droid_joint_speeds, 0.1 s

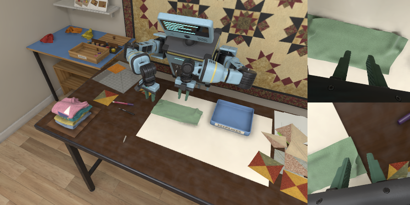R joints 138 14 -93 69 -72 99 63, 572 -70 103, -8 -1 -100, -12 -99 2, 33. L joints 138 31 -87 108 -80 95 -99, 480 103 102, 13 -1 -99, -5 100 -1, 32. Torso joints 346. Base. Camera 1364 378 900, -65 -35 -68, -46 89 -1

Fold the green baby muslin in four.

[-0.03, -0.17, -0.01, -0.31, 0.02, 0.10, -0.24, 0.70, 0.04, -0.15, 0.00, 0.20, -0.13, -0.06, 0.27, 0.71, 0.000, 0.000, 0.000, 0.00]
